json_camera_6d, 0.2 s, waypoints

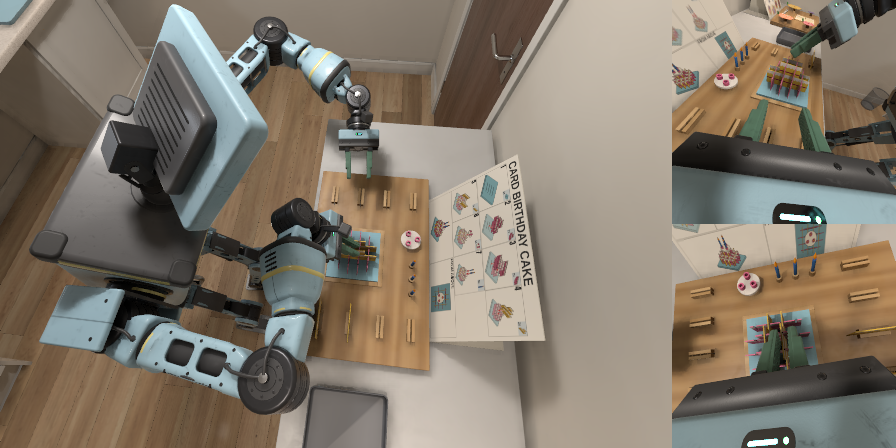R 46 63 813, 66 36 66, -6 90 -43, 13. L 64 -139 894, 0 100 -4, -100 0 3, 44. Base. Camera 898, -3 -41 -91
{"right": {"position": [0.046, 0.063, 0.813], "rotation": [0.750, -0.246, -0.614, -0.059, 0.899, -0.433], "gripper": 0.013}, "left": {"position": [0.064, -0.139, 0.894], "rotation": [-0.035, -0.037, -0.999, -0.999, 0.003, 0.035], "gripper": 0.044}, "base": [0.000, 0.000, 0.000]}

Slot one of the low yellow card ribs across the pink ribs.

{"right": {"position": [0.045, 0.077, 0.806], "rotation": [0.784, -0.346, -0.516, 0.077, 0.878, -0.473], "gripper": 0.013}, "left": {"position": [0.064, -0.139, 0.894], "rotation": [-0.034, -0.036, -0.999, -0.999, 0.002, 0.034], "gripper": 0.044}, "base": [0.000, 0.001, 0.000]}
